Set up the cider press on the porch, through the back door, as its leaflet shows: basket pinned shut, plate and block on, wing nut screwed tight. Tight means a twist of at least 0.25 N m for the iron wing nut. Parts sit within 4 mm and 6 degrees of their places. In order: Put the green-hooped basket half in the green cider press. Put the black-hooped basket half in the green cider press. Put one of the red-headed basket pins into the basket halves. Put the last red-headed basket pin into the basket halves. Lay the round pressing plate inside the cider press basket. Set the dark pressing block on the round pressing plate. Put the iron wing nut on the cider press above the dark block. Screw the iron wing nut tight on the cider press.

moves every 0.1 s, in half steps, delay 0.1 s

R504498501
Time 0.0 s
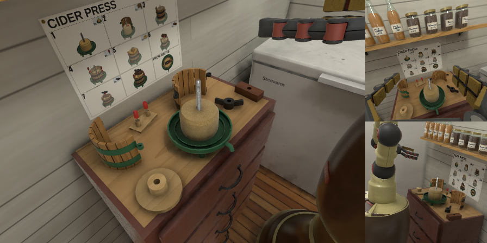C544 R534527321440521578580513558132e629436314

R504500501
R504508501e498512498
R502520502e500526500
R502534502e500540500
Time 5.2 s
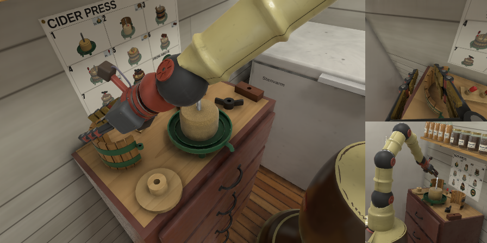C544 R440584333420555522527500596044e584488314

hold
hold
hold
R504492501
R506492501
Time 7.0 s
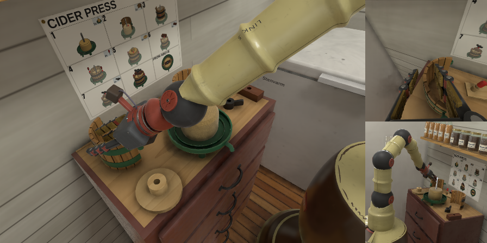C544 R440596333420555521526500597044e581497315

R504498501500500500460
R502498500500500500460
R504496501
R504494501500500500461
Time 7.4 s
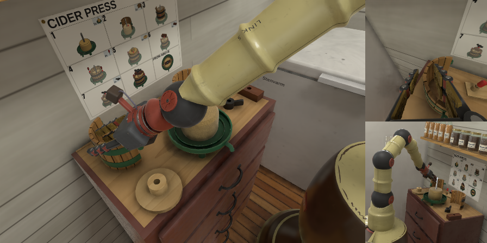C544 R440596333420556521526500597039e581497315

hold
R502496502
hold
hold
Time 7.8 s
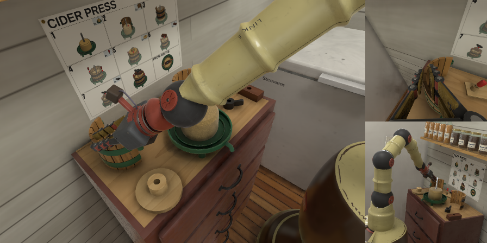C544 R440596333420556521526500597015e581497315

hold
hold
hold
R504476501
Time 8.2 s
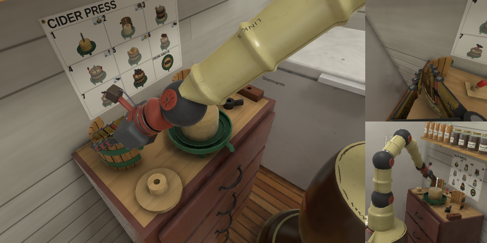C544 R440596333420556521526500597014e581497315

R504456503500504502500
R509434506498518508500
R518430514497532514500
R526428530499544514500
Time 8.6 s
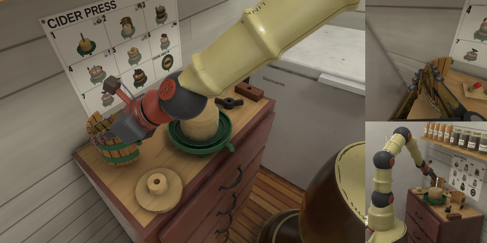C544 R440590333420555525530501595014e582493314

R535432548504552509500
R542442564505556503500
R545452567504556501500
R551462568500558500500
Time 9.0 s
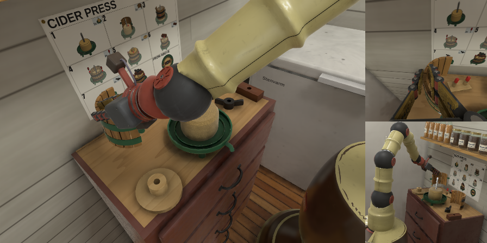C544 R446577341429549550559503581014e584487311

R554468566498558500500
R556472563498558498500
R559474561496558497500
R562476556496558499500
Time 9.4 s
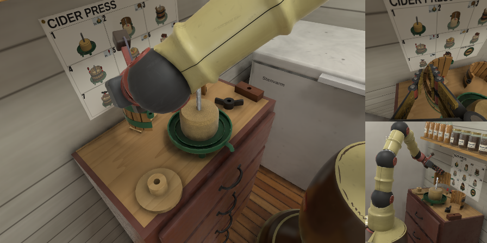C544 R456571354454550573585503552014e581486310

R564476554496556499500
R565478550498556500500
R564480546498558500500
R561486541500558500500
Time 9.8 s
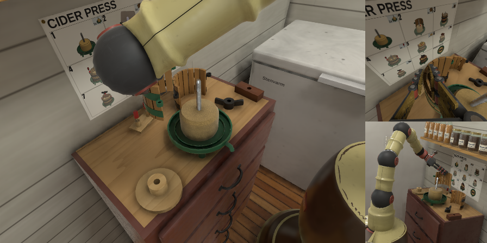C544 R468567365485554583599503516014e575488311

R560496535500556500500
R556512524498554500500
R551526511496548497500
R542544496498532498500
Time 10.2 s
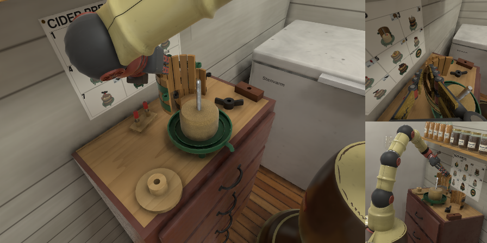C544 R480567371517555582598503478014e567492314

R533556488
R526552485500504500500
R519540488
R509520494
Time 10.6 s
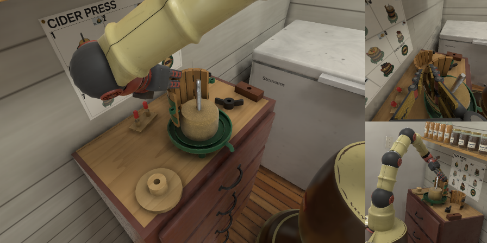C544 R486577370529555578593502465014e562496314

R504508499
hold
hold
R504494501
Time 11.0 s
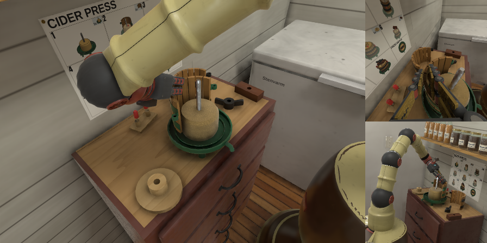C544 R487581369529556578593502464014e562496314

R506498499
R509506494500502500500
R512512490
R512514490500502500500
R509514494
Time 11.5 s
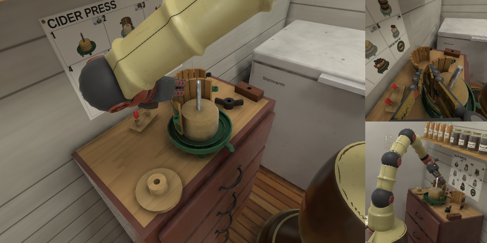C544 R488582367529556577593502463014e562497313

R507514497
R504512499
R504510501
R502506500
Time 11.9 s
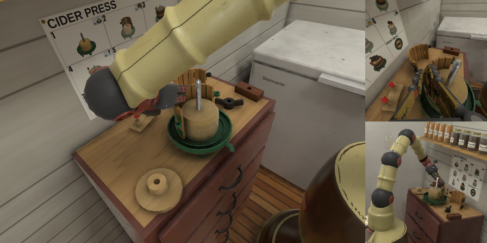C544 R489586366530556577593502463014e561497313

hold
R502498500
hold
hold
R504496501500500500515
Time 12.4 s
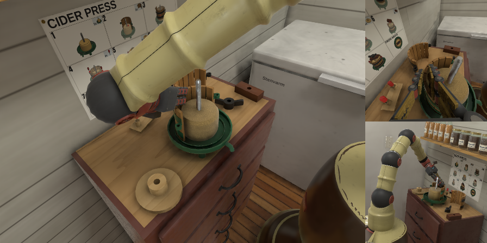C544 R489587366530556577593502463014e561498313

hold
hold
hold
hold
R502498502
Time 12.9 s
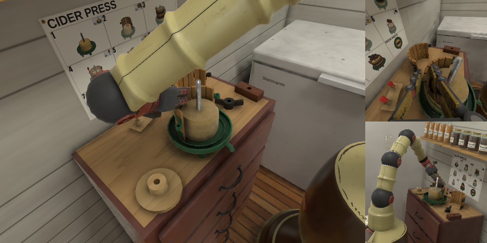C544 R489587366530556577593502463027e561498313

hold
hold
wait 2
R504478501
R504460501500500500514
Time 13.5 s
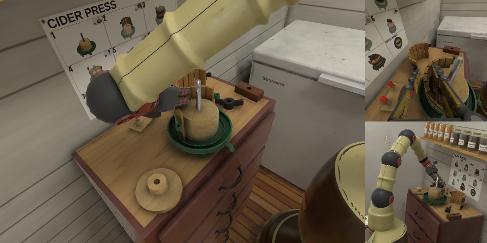C544 R489587366530556577593502463030e561498313

R502440502
R500438512500502502500
R491446541
R488466575500504500500
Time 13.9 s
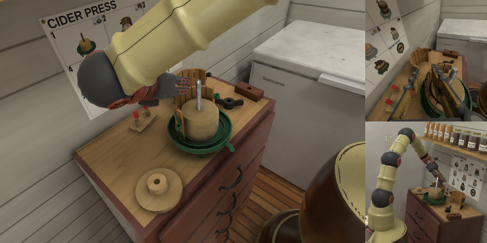C544 R489578367530556577593503463030e564495313

R489486602500504498500
R495498611501504496500
R501506613503502496500
R501508611
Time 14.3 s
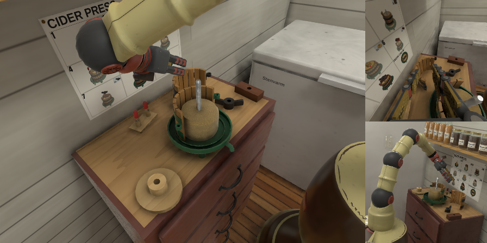C544 R486574385533556576592501460038e561497321

R501514604498500500500
R501520592493500503500
R502528560493500503500
R503528525
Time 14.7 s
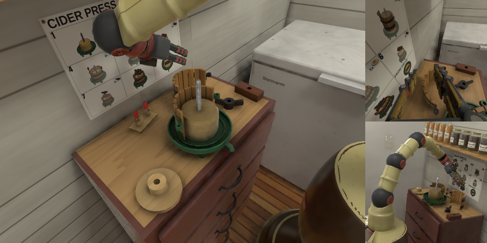C544 R486577406534557575591499459044e558500331

R502520502500500502500
hold
hold
hold
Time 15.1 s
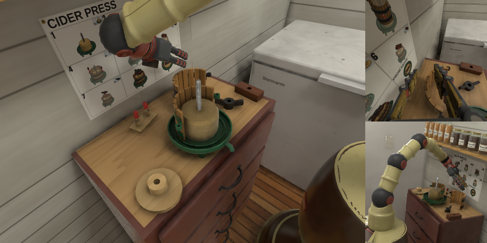C544 R486582409534559574591500458044e557502333

R504514501
R502534498
R502550498498498500500
R502550500
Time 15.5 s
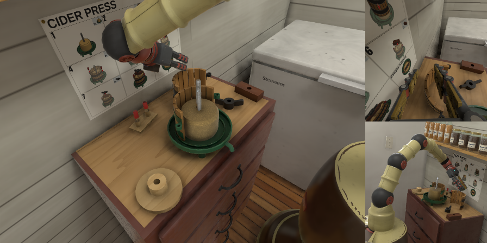C544 R486586409534559574591500458044e556503333

R504546501
R504536501
R502520500500500502500
hold
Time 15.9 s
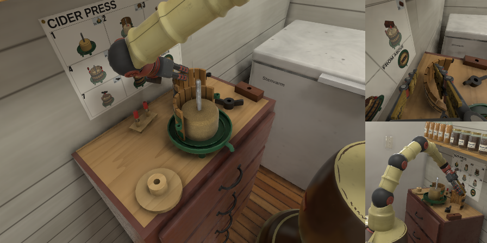C544 R486595409533559573591500459044e553506333

hold
R504496501500500500460
R504496501500500500460
R502498500500500500460
hold
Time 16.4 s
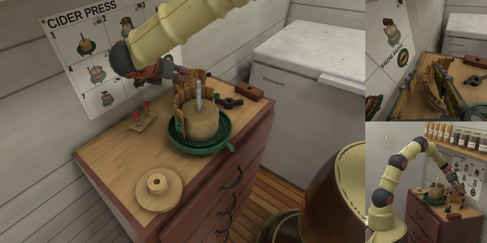C544 R486596409533559573591500459044e553506334

R502496500500500500460
R504496503500500500465
hold
hold
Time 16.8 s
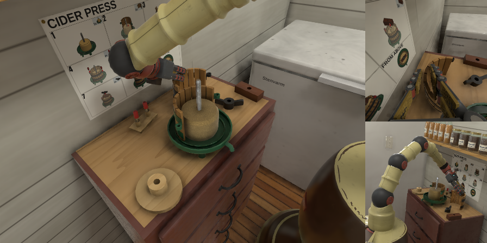C544 R486596409533559574591500459018e553506333

hold
hold
hold
hold
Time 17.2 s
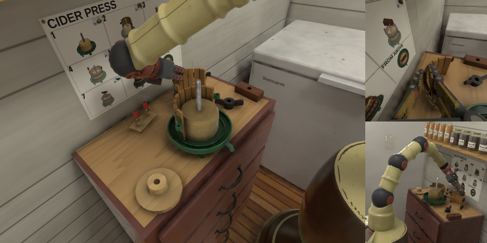C544 R486596409533559574591500459013e553506334

R502478500
R504458501498494500500
R504440499498480502500
R509438496496464501500
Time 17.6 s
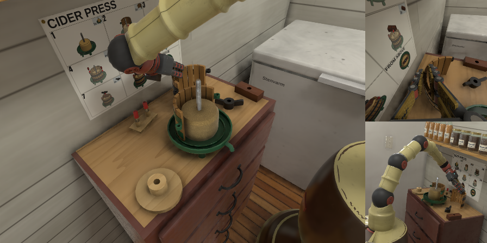C544 R486591409531560574592500462013e555505333

R512438492494452499500
R514444491495448497500
R517450487495446497500
R518454483496446499500
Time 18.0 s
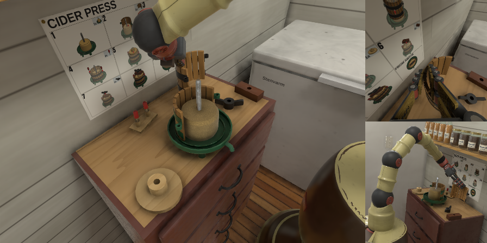C544 R488580407506562579600498494013e572491328

R523454478498446500500
R528456475500446500500
R530456472500446500500
R531458470502446500500
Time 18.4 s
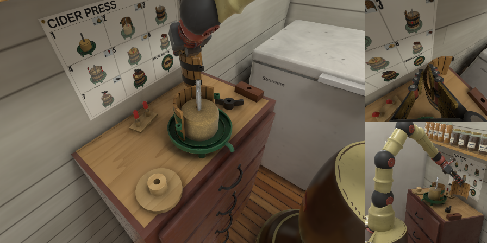C544 R492572403476562575595498532013e594481323

R534458464504448501500
R537460461505448503500
R540458453505448505500
R543458452505448505500
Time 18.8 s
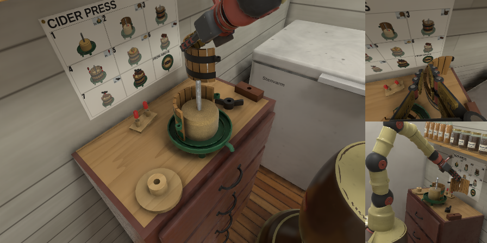C544 R498564395449559563577498564013e617476317

R538462455505458503500
R530472463505466503500
R523478468504472501500
R525480470504474501500
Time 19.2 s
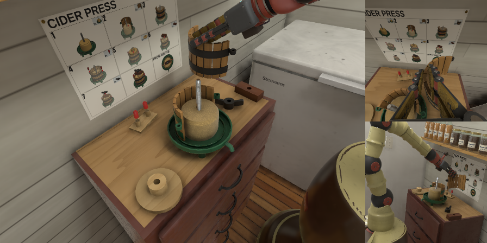C544 R505558386431555547555497583013e634474309

R525480470502476500500
R525484470502478500500
R525488468500478500500
R523486468502478500500
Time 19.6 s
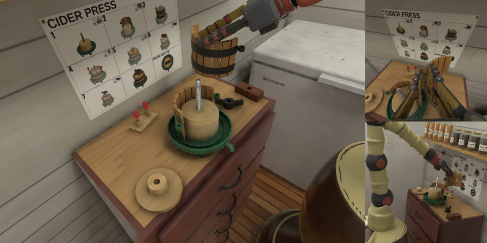C544 R510555379424554536540496591013e640470304

R528486463502476500500
R540486445501464496500
R552490425500452492500e530518455
R560496417498448489500e520520455
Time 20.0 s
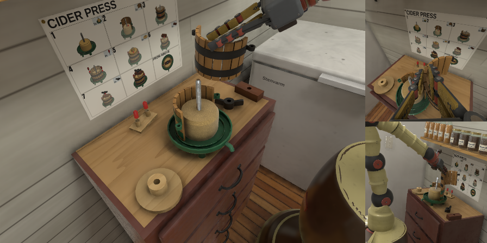C544 R517553369418555519519495598013e646471298

R558502418497448487500
R552504425497448485500
R547508432497446483500
R539510441499446487500
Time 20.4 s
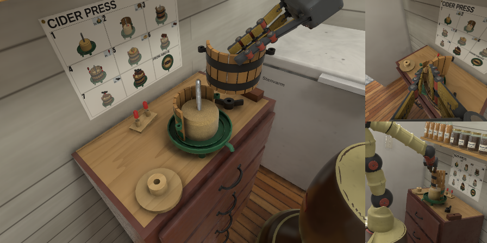C544 R528554353422562489483496599013e649474290

R531512447498446489500
R524516454496446491500
R516520462495444493500
R507528475493444496500
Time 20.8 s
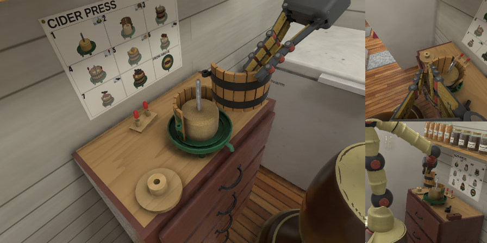C544 R534558342437567462448500586013e643473295

R497536483490446500500
R489546496489446504500
R478552508491448506500
R469556522492452511500
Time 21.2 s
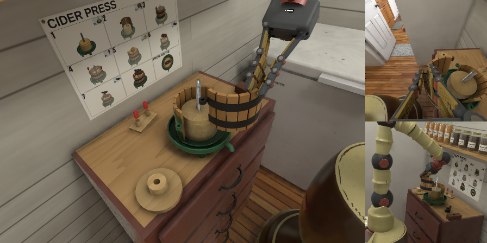C544 R533566339456564437420504560013e627470313

R461554531494462511500
R457546538496478509500
R457534538499490504500
R464524533
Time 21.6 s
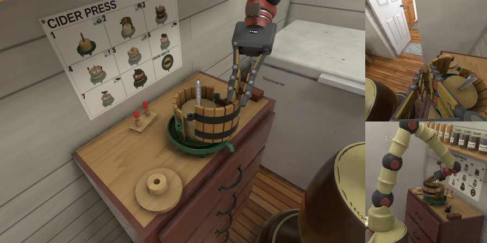C544 R524577346469559425408502539013e607475335

R474516525
R487506514
hold
hold
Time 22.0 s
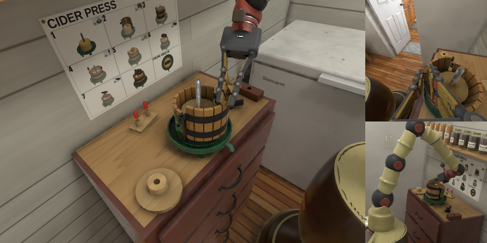C544 R520580350470559425408502539013e600478341

hold
hold
R500496498500500502500
R500498500
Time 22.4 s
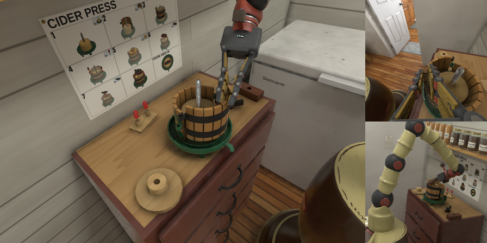C544 R520580350470559426408502539013e600478341

R496504501500500500500
R491510504
R489514506500500498500
R491516506
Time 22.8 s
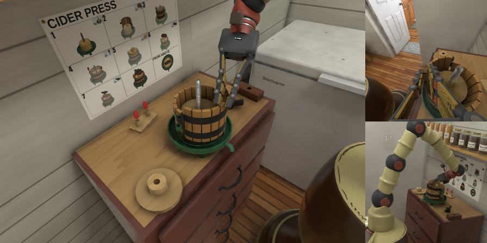C544 R518582351470559425408502539013e599478342

R495514503
R500512500
R502510498
R502510498
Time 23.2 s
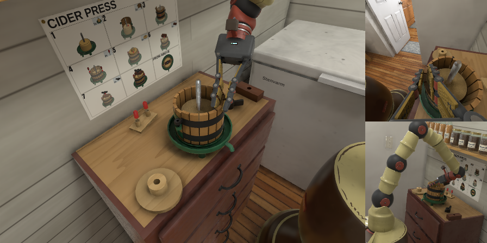C544 R517586351470560425408502539013e596480345

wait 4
R502498498500500500517
hold
hold
hold
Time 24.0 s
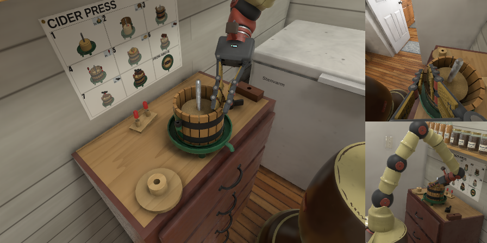C544 R517587351470560426408502539013e596480345

hold
hold
hold
hold
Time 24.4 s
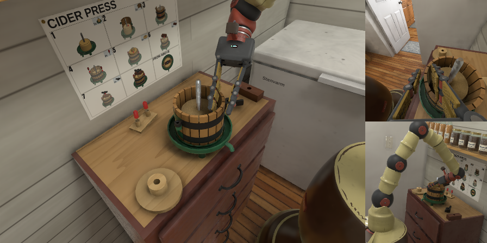C544 R517587351470560426408502539030e595480345

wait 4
R500498498
hold
hold
hold
R502478498
R502458498500500500506
R504440501
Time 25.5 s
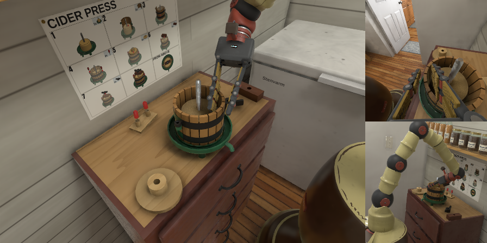C544 R517586351470559425408503539030e596480345

R505434503498504502500
R510428522495510505500
R509430545491520506500
R489444571492532509500
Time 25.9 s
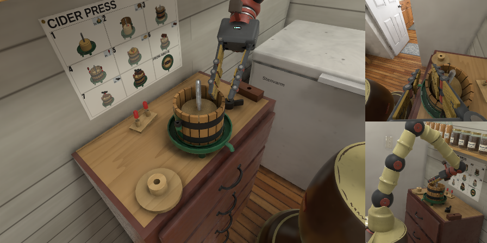C544 R518574353467558426409502542033e601477340

R464466586492540509500
R435490587496544507500
R416508579497544505500
R407524564499540504500
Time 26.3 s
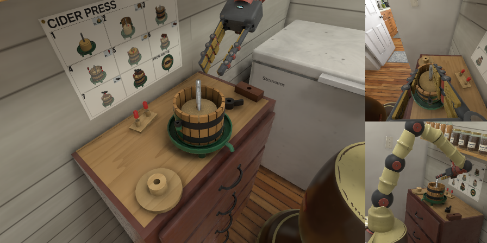C544 R511566369446552434422500563036e604477343

R403534551500538502500
R401542543502538500500
R400546536502538500500
R404552531502538498500
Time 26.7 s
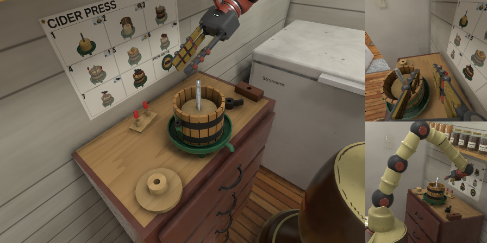C544 R492573380431551449441500581036e597481348

R407558526503536496500
R418560520503534495500
R432560512504530493500
R454552503503520495500
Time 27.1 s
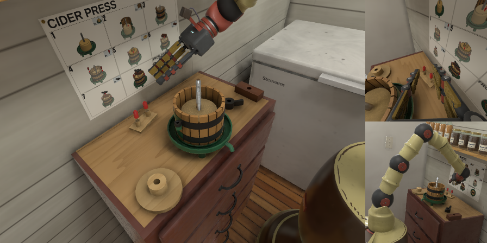C544 R473584386422553467461500592036e588485351

R474540497503510496500
R491522496
hold
hold
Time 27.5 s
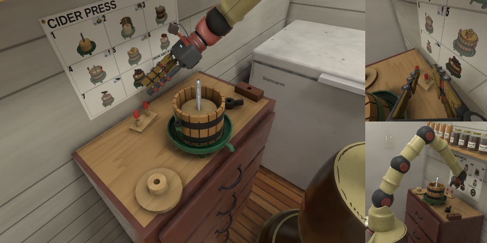C544 R466592387421556474469500595036e583488352

hold
hold
R493514496500502500500
R487530493
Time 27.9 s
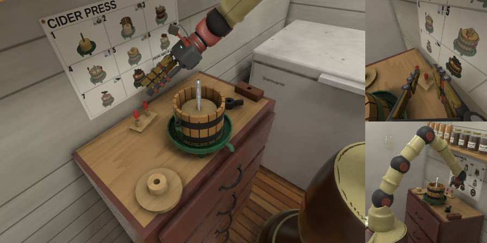C544 R466593387421556475469500595036e583488351

R482544490
R479544492
R483540492
R487530495
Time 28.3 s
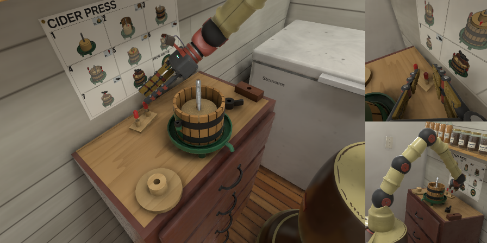C544 R462601385421556475470500595036e578492354

R495516495
R498504498
hold
R502496498500500500464
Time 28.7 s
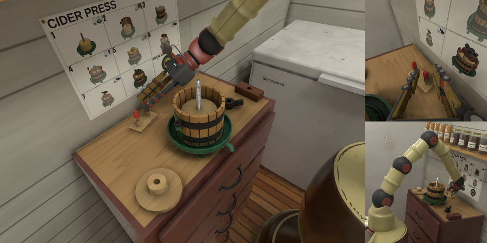C544 R460605385421556475470500595036e575494355

hold
hold
hold
hold
hold
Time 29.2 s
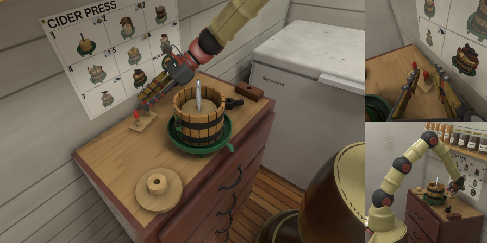C544 R460605385421556475470500595034e575494355

hold
hold
hold
hold
